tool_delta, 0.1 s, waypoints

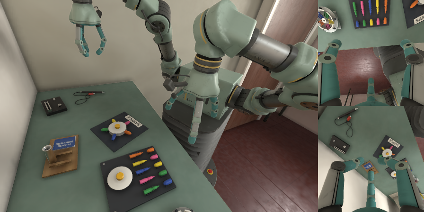R -241 176 582, 0 100 0, 75 0 -66, 38, tips 0 -27 147, 23 13 146, -23 13 146. L 121 268 342, 0 100 0, -78 0 63, 142, tips 0 82 147, 71 -41 147, -71 -41 147. Base. Camera 1324, 5 57 82, 100 -10 0

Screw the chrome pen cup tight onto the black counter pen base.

R499499501500500500499t500500500i500500501m500500501 L501501500500500500500 B512505555
